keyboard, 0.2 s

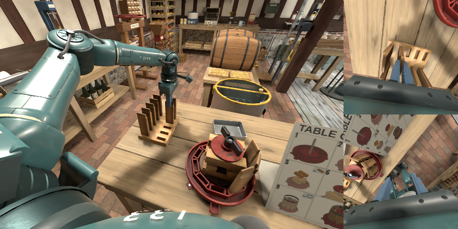R 347 161 31, 1 100 -1, 56 -1 -83, 52. L -11 375 525, 0 100 0, -33 0 -94, 7. Base. Head 29 40. Camera 530, 0 64 76, 100 0 0

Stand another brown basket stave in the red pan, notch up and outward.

L> r5 x7
